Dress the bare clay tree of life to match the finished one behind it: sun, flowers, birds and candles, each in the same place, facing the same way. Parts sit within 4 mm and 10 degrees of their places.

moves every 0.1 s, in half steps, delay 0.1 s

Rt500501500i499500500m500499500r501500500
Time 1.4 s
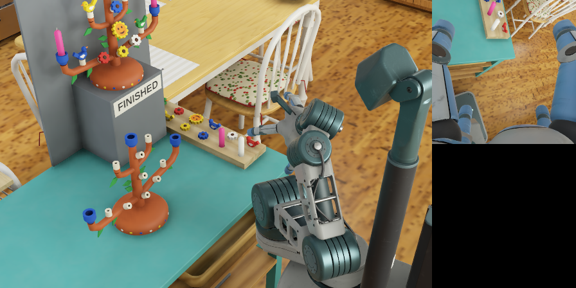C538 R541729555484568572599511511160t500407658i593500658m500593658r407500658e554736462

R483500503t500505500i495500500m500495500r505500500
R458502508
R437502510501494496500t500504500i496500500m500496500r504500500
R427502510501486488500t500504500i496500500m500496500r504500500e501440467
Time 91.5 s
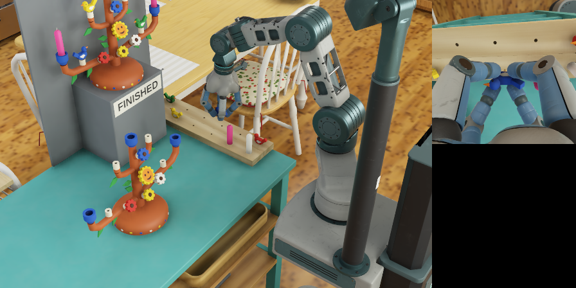C538 R497775645492600503500503400020t500481657i520500657m500520657r480500657e558683605

R481430411493524507500
R479432410490524508500
R475434410489524509500
R472436410488526511500
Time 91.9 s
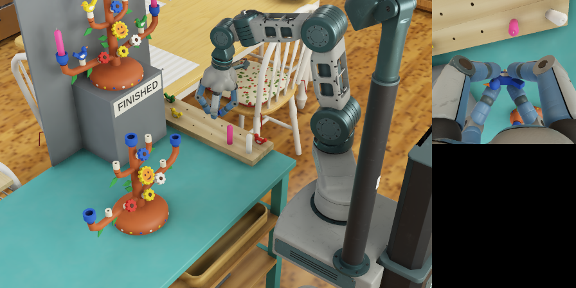C538 R493760626486599500482497402020t500481657i520500657m500520657r480500657e566679596

R470438409486528510500
R469440408486528510500
R464442407487528508500
R462444408487530505500
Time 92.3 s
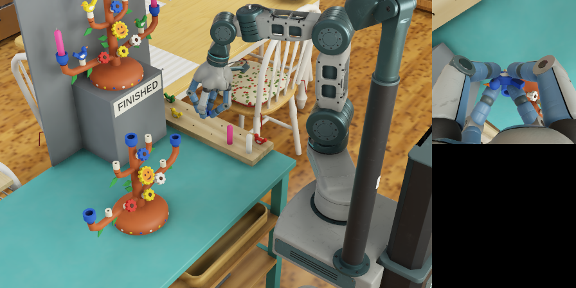C538 R486747606478597495463487408020t500481657i520500657m500520657r480500657e570678591

R457448407488530504500
R454452408489530502500
R450454407489530498500
R447456408492530494500
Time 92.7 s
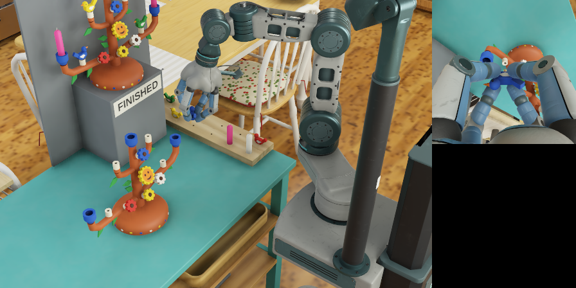C538 R477737587476597493443480420020t500481657i520500657m500520657r480500657e564678589

R442462409493530493500
R439468409497530491500
R433474410498530489500
R434480413499528487500
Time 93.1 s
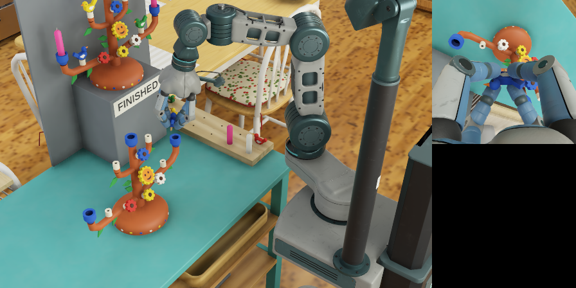C538 R464729568481598495426483435020t500481657i520500657m500520657r480500657e546678583

R448488435500522490500
R465494459502514494500e449500443
R474496475502510497500e466494433
R475498473502508497500e470494421
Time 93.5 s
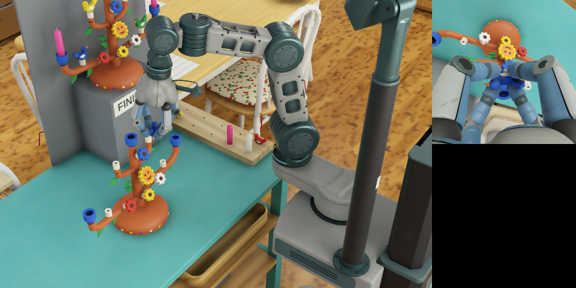C538 R455727557487599498417488445020t500481657i520500657m500520657r480500657e533679571

R474502475501508496500e469496411
R475506473502510497500e472498403
R472512471503510495500e472500403
R468514468505510493500e465504413
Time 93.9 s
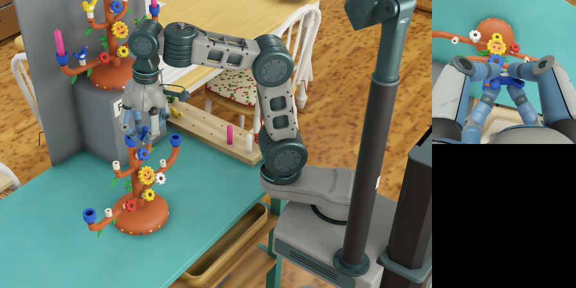C538 R449726550490600499413491451020t500481657i520500657m500520657r480500657e525679553

R466516472503512495500e457510432
R466512472503512495500e454514454
R459514467503514495500e441522466
R439530458503518492500e417536472
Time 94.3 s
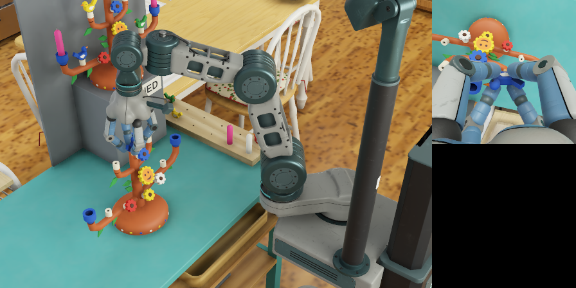C538 R442730543495600502409496459020t500481657i520500657m500520657r480500657e515682542

R425552451504522491500
R426574456504522491500
R439586468503520495500
R455596484501516498500
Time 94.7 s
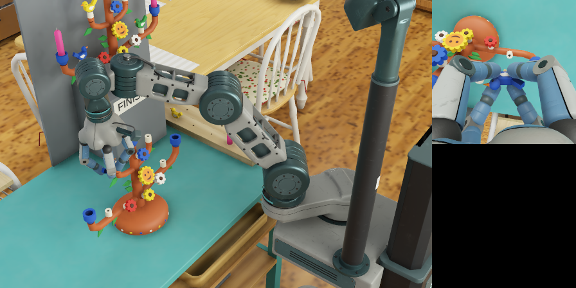C538 R428744534503600505404504474020t500481657i520500657m500520657r480500657e495694538

R472594495500512500500
R488576504
R500550507
R504524505
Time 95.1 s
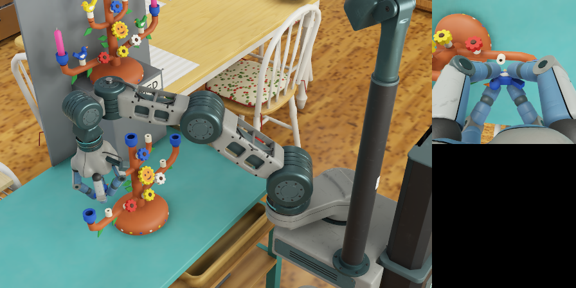C538 R424760534503600505402504479020t500481657i520500657m500520657r480500657e488705537

hold
R500500500
hold
R501504503
R503520507503502502500
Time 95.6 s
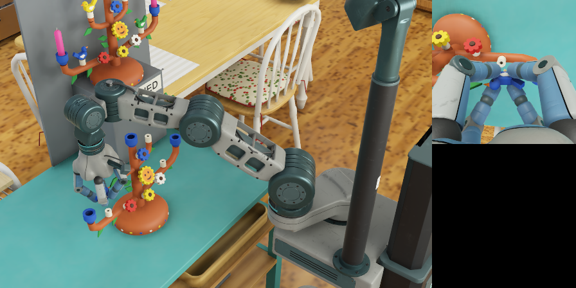C538 R424761534503600505402504479020t500481657i520500657m500520657r480500657e488706537

R506530509504502505500
R505530506
R505524506502500501500
R502522504
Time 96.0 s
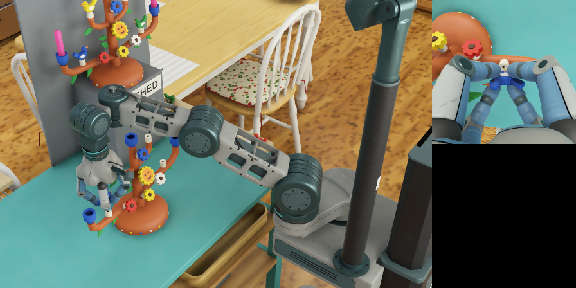C538 R425767536500600507402502480020t500481657i520500657m500520657r480500657e488714536

R503520499
R501520498
R502518501
R500510500
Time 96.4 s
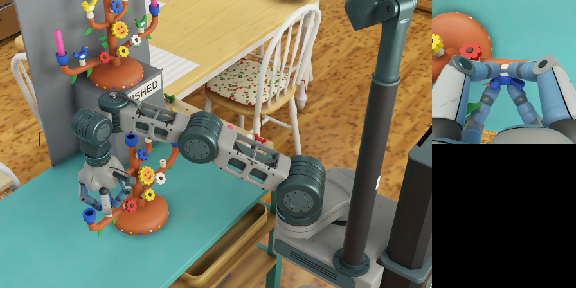C538 R425771536501600507402502480020t500481657i520500657m500520657r480500657e487718536

hold
hold
Rt500505498i492500497m499491496r509500496
Rt500501499i499500499m500498499r502500499
Rt500498500i502500500m500502500r498500500
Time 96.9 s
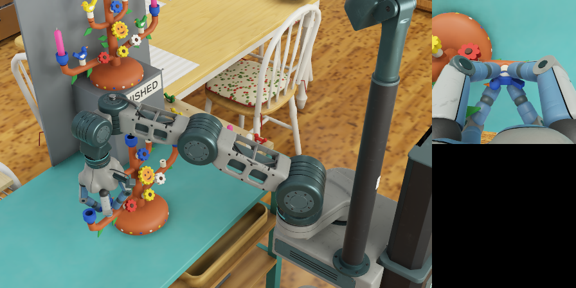C538 R425772536501600507402502479022t500480657i521500657m500520657r479500657e487718536

Rt500496500i504500500m500504500r496500500
Rt500492500i508500500m500508500r492500500
Rt500491500i509500500m500509500r491500500
Ri506500500
Rt500497500m500503500r497500500
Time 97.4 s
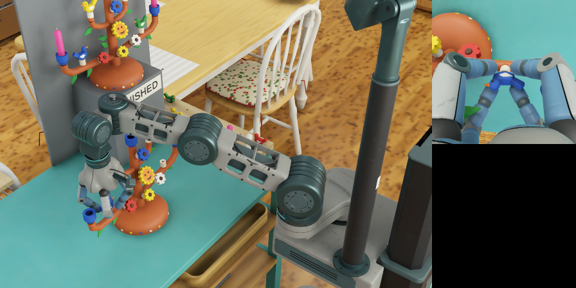C538 R425772536501600507402502479038t500471657i528500657m500528657r471500657e487718536

R500494500501502503500
R500480500t500500501
R500460500
R498444503
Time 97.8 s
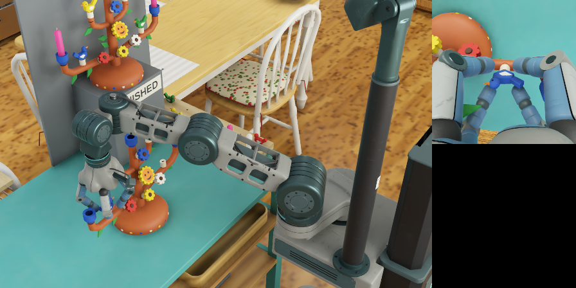C538 R425769536500600508402501480042t500469657i530500657m500530657r470500657e488715535

R499428504
R506410512i500500501
R516398523
R528396537
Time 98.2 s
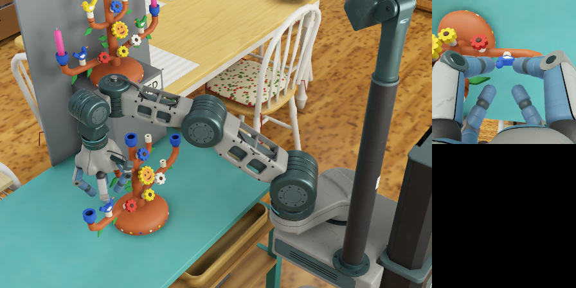C538 R426752538500600508402501480041t500470658i530500657m500530657r470500657e492699539

R537402545
R547408552499500504500
R551416557499500512500
R555422565500500517500
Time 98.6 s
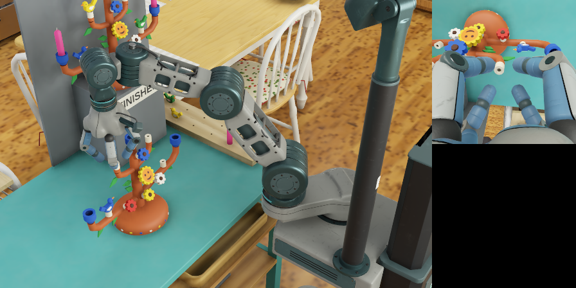C538 R434732547497600507402499480041t500470658i530500658m500530657r470500657e506686544

R559428570501500523500
R561436574501500527500e606464512
R560442578500500532500e617472520
R561446584499500533500e624484549
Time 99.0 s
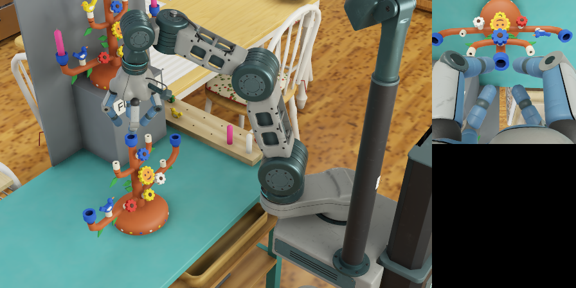C538 R446717562479597507404481480041t500470658i530500658m500530657r470500657e528678548

R562454589499502536500e627498576
R562462594500500539500e626508582
R558468591500500539500
R556476595498500538500
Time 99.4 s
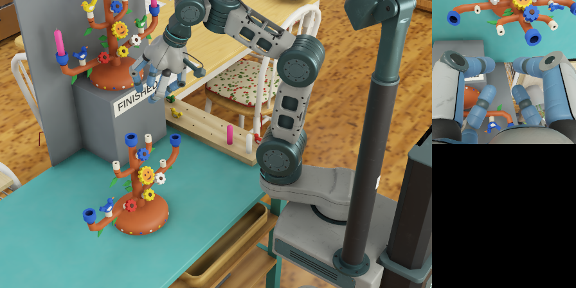C538 R458708581453588508413455480041t500470658i530500658m500530657r470500657e554679562

R553484600498500535500
R550492603498498530500
R543498603497498525500
R537508605496500519500
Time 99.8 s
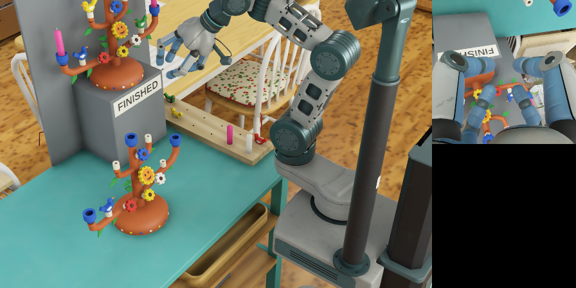C538 R469704602433574508426435480041t500470658i530500658m500530657r470500657e571681571

R530520611496502512500
R524530609
R514540607498502496500
R506548604498502489500
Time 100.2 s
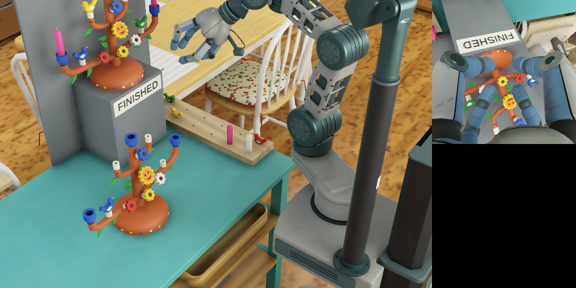C538 R475709625428569507431430482041t500470658i530500658m500530657r470500657e570678581

R498558598498502482500
R491566591498502474500
R484572584499502470500
R478580577499504466500
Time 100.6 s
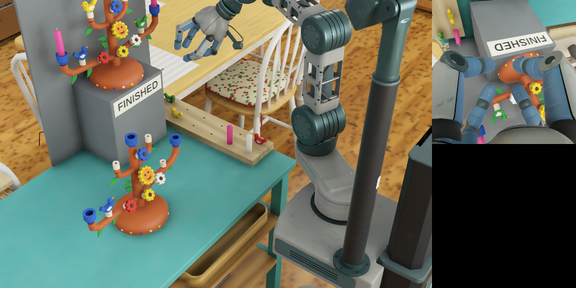C538 R474722646439579506421441483041t500470658i530500658m500530657r470500657e559678597

R474584569501504464500
R470588562501504464500
R468592553501504464500
R467596548501504464500
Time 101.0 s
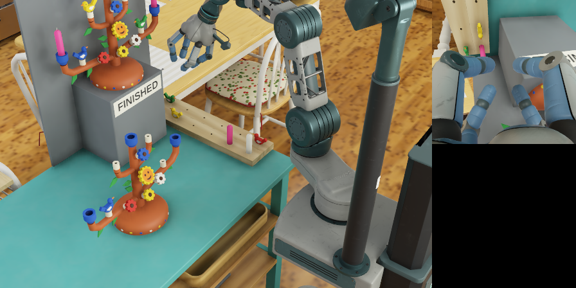C538 R469741660462592505408463485041t500470658i530500658m500530657r470500657e542684610

R467600541501504467500
R467604533502504472500
R473604525503504475500
R476604517504502481500
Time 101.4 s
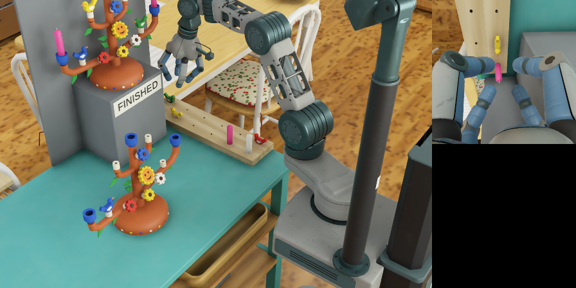C538 R464763669483598505402484487041t500470658i530500658m500530657r470500657e524695617

R480596511503502485500
R489576505
R494548501502502497500
R498522499
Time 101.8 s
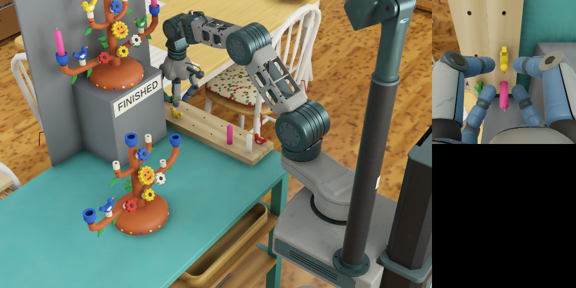C538 R461782671492600505401493488041t500470658i530500658m500530657r470500657e517702619

hold
hold
hold
hold
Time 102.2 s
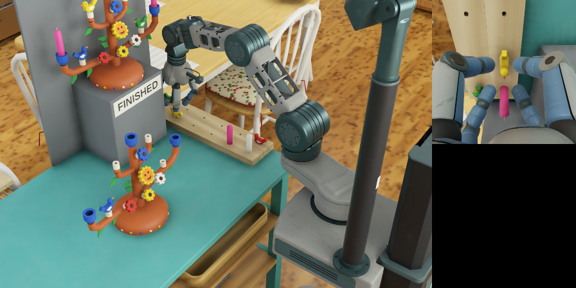C538 R461783671492600506401493488041t500470658i530500658m500530657r470500657e517702619

R498516499
R498534499
R498544499
R500544500
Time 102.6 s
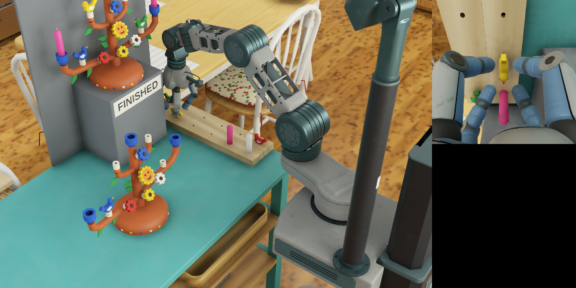C538 R461789671493600506401493488041t500470658i530500658m500530657r470500657e516704620

R502532501
R500522500
hold
R500502500
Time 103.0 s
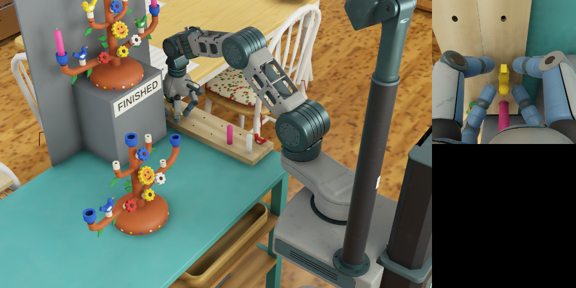C538 R461794671493600506401493489041t500470658i530500658m500530657r470500657e515705620

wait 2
Rt500505500i494500500m500496501r504500501
Rr504500501
Rt500506500i494500500m500496500r505500500
Rt500506500i494500500m500494500r506500500
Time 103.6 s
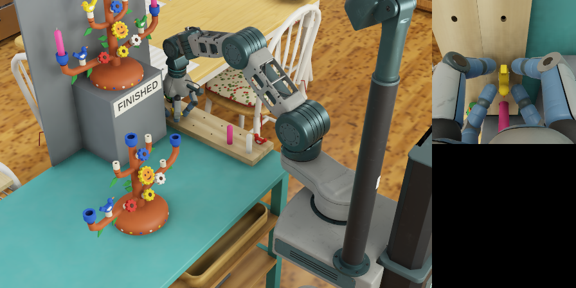C538 R461794671493600506401493489034t500474658i525500658m500527658r473500658e515705620

Rt500506500i494500500m500494500r506500500
Rt500506500i494500500r506500500
Rt500501500i499500500m500494500r506500500
Rt500502499i496500499m500497499r503500499
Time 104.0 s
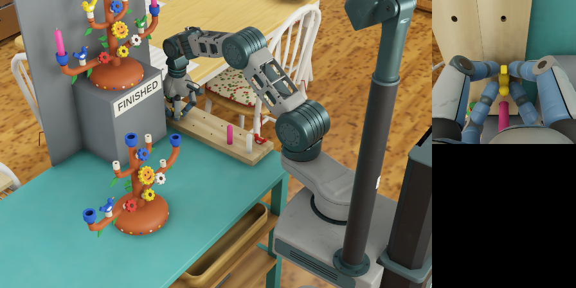C538 R461794671493600506401493489024t500479658i521500659m500522658r479500658e515705620

Rt500506497i490500495m500492496r508500496
Rt500510495i484500492m500487493r513500493
Rt500512495i482500491m500484492r516500492
Rt500511495
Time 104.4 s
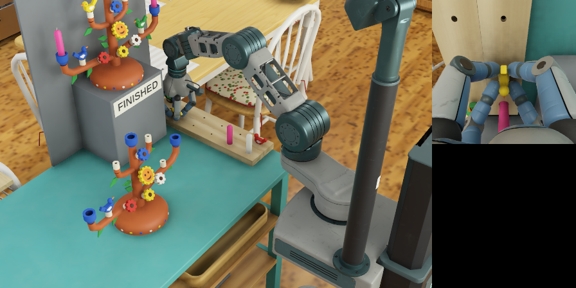C538 R461794671493600506401493488021t500480657i519500658m500520657r480500657e515705620

R500492500r514500493
R500478500
R504464498
R513458495
R532450486500496500500
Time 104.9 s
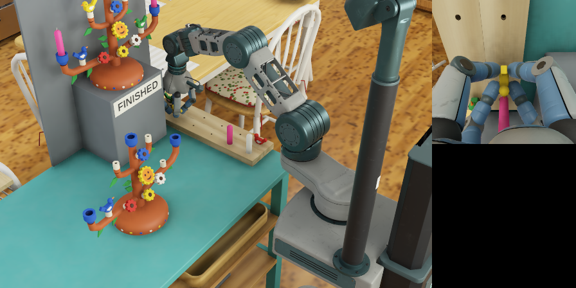C538 R461789671492600506401493488020t500480657i519500658m500520657r480500657e517702619

R552440470500488500500
R564430457501482503500
R562426446502478504500
R553426437504474505500
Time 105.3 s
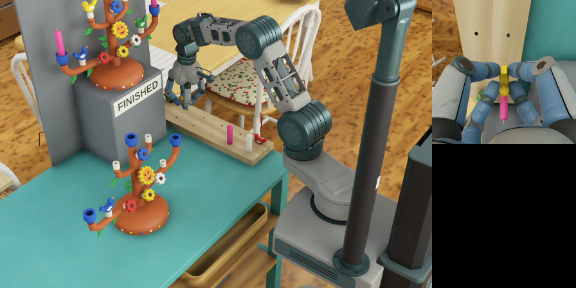C538 R472776664490599506403491479020t500480657i519500658m500520657r480500657e530688610

R543426427504472508500
R535426425506470509500
R524426419506468509500
R513430414508466510500
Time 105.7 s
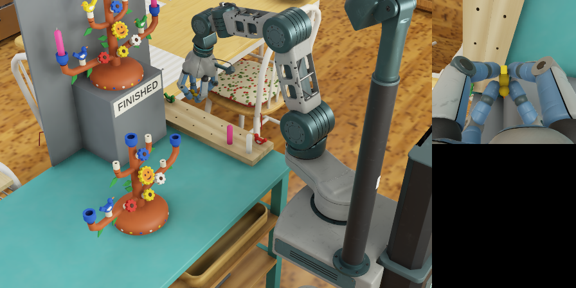C538 R481760649482598509410487459020t500480657i519500658m500520657r480500657e547679595

R505432411508466510500e570488444
R498434408509464508500
R489438410510464507500
R478442405509464504500
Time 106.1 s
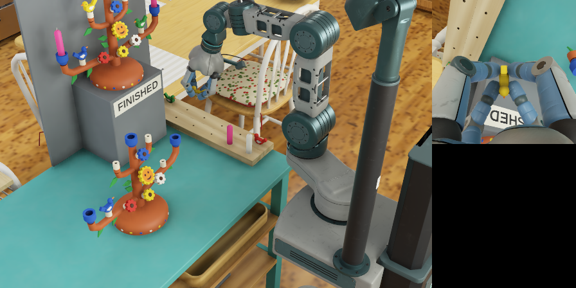C538 R481746630472596510424485437020t500480657i519500658m500520657r480500657e560678583

R473444406509464504500
R468446405509464501500
R463450406508462496500
R455454406506462492500
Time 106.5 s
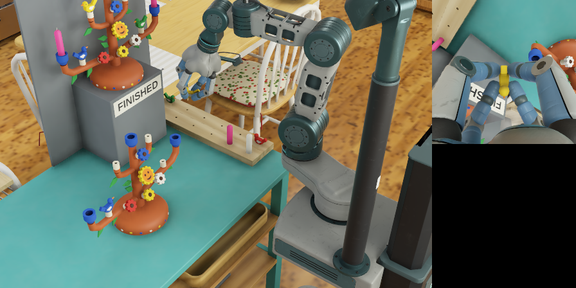C538 R475734610468594510443489418020t500480657i519500658m500520657r480500657e562679578

R452458408504464491500
R450462410504464488500
R446466409502464487500i484499492m501486493r514499493
R442470409500464486500i484499492m501486493r514499493
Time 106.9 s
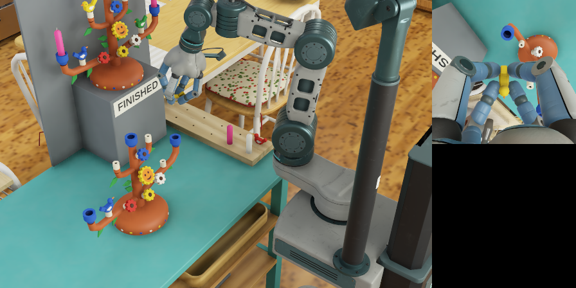C538 R465725591474596505467496406020t500480657i519500658m500520657r480500657e550678575

R439474412499466484500i483499492m501486493r514499493
R437478412499466484500i483499492m501486493r514499493
R435486411496468485500i483499492m501486493r514499493
R433494407495468487500i484499492m502486493r514499493
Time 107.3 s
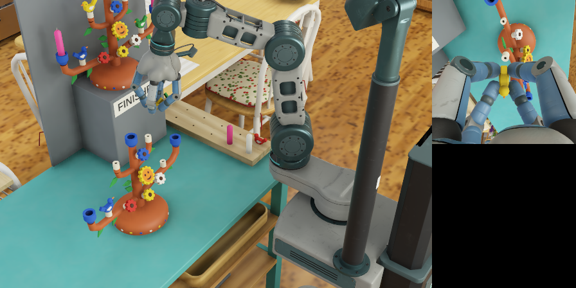C538 R453719572485599499491498400020t500480657i519500658m500520657r480500657e527680574

R430502408495470489500i484499492m502486493r514499493
R429516417496472492500i484499492m502486493r514499493
R432534426496476495500i484499491m502486493r514499493
R448544445498482496500i484499491m502486493r514499493
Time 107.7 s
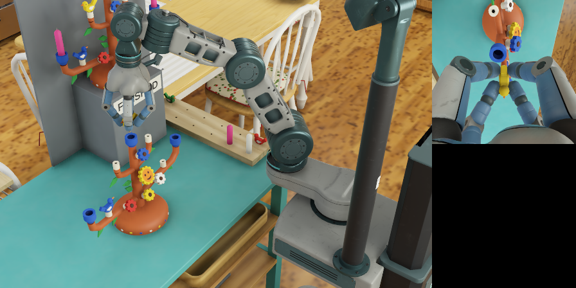C538 R438721553493600493513494401020t500480657i519500658m500520657r480500657e505689563

R470546470498486499500i484499492m502486493r514499493
R488534489i484499492m502486493r514499493
R497516501i484499492m502486493r514499493
Ri484499492m502486493r514499493
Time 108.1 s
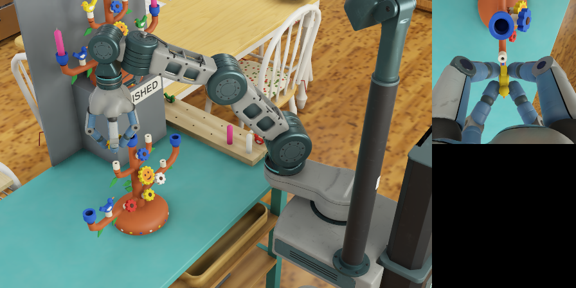C538 R433729547495600492521493402020t500480657i519500657m500520657r480500657e501692561

Ri484499492m502486493r514499493
Ri484499492m502486493r514499493
R502508501i484499492m502486493r514499493
R499524502i484499492m502486493r514498493
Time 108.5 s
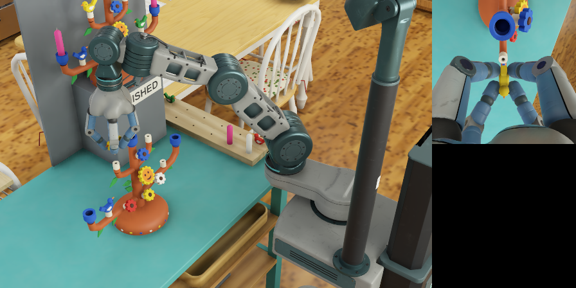C538 R433730547495600492521493402020t500480657i519500657m500520657r480500657e501692561

R499532502499498502500i484498492m502486493r514498493
R499530502i484498492m502486493r514498493
R499524502i484498492m502486493r514498493
R500520500i484498492m502486493r514498493
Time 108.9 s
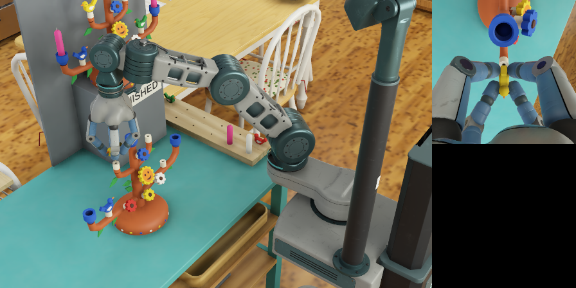C538 R432736547494599491521493403020t500480657i519500657m500520657r480500657e502694562

R500518500i484498492m502486493r514498493
R500520500i484498492m502486493r514498493
R500518500i484498492m502486493r514498493
Ri484498492m502486493r514498493
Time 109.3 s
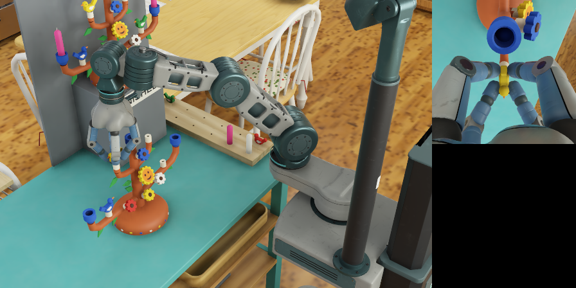C538 R432740547494599491521493403020t500480657i519500657m500520657r480500657e502696562

Ri484498492m502486493r514498493
Ri484498492m502486493r514498493
Ri484498492m502486493r514498493
Rt500505498i492499497m501493497r507499497
Rt500501500i501500500m500499500r501500500
Rt500498500i502500500m500502500r498500500
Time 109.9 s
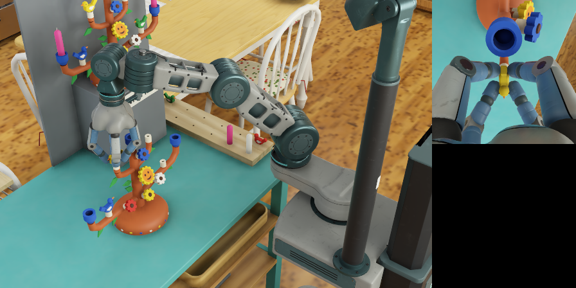C538 R432740547494599491522493403022t500480658i520500658m500521657r480500658e502696562

Rt500496500i504500500m500504500r496500500
Rt500490499i510500499m500509499r491500499
Rt500490500i510500500m500511500r490500500
Rt500493500i507500500m500507500
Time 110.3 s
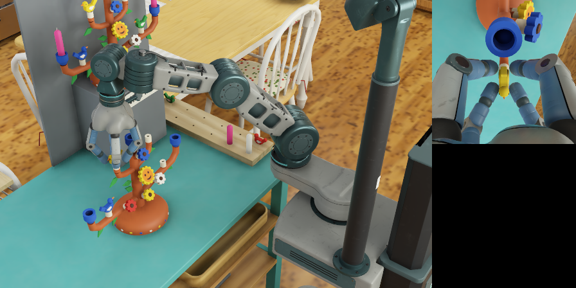C538 R432741547494599491522493403038t500471657i528500657m500528657r472500657e502697562

Rt500498500i502500500m500502500r497500500
R500492500t500501500
R500476500m500499500r501500500
R504462505
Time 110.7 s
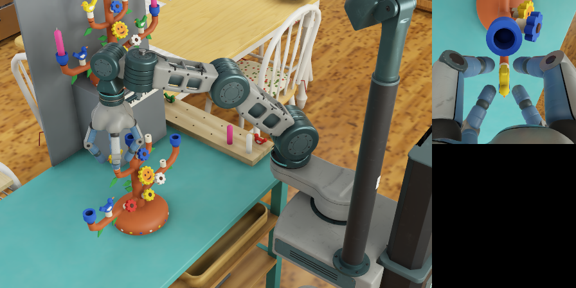C538 R432739547494599491522493403042t500470657i530500657m500530657r469500657e502695562

R508452513
R519448532
R536448557
R549450577500502500500
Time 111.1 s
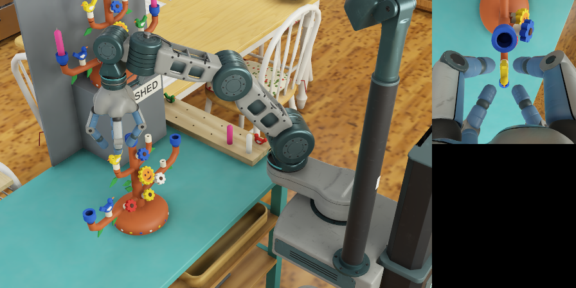C538 R436728554494599492522493403041t500470657i530500657m500530657r470500657e506690565

R552454587502502504500
R551462588505500506500
R551468591507500507500
R549470595508502510500
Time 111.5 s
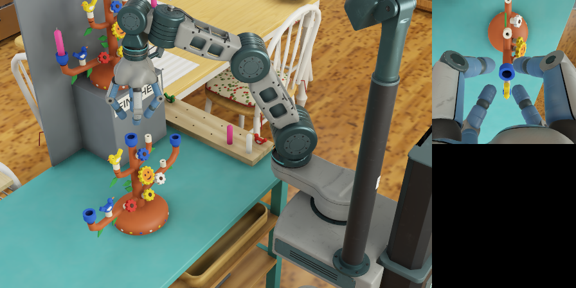C538 R447720573490599495521497402041t500470657i530500657m500530657r470500657e519684576

R546474595508502513500
R546480595508502513500
R547484598510502514500
R543488600511502515500
